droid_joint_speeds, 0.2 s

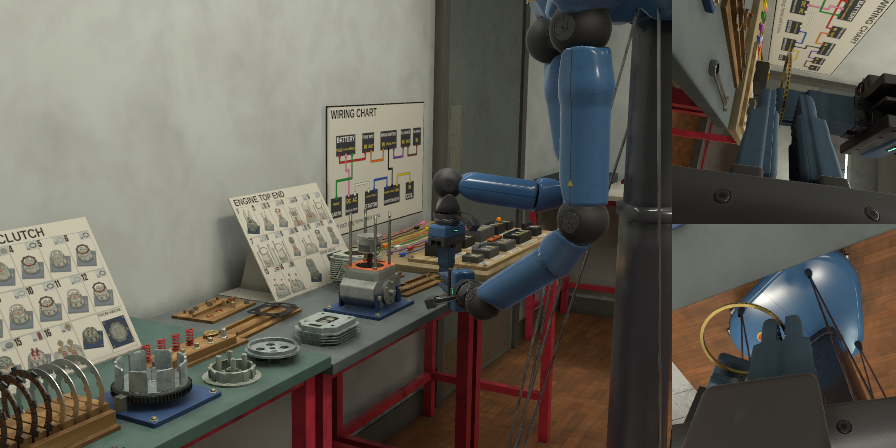R joints -5 -19 117 0 -98 39, 314 -196 876, 0 0 -100, -57 -82 1, 4. L joints -42 -10 64 138 -44 123, 317 -134 870, 35 -94 1, 0 1 100, 14. Torso joints 783. Base. Camera 350 1913 1349, 11 -98 -17, -99 -11 0

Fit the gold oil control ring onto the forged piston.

[0.00, 0.00, 0.00, 0.00, 0.00, 0.00, 1.00, -0.02, 0.01, -0.02, 0.03, 0.01, -0.02, 1.00, 0.000, 0.000, 0.000, 0.00]
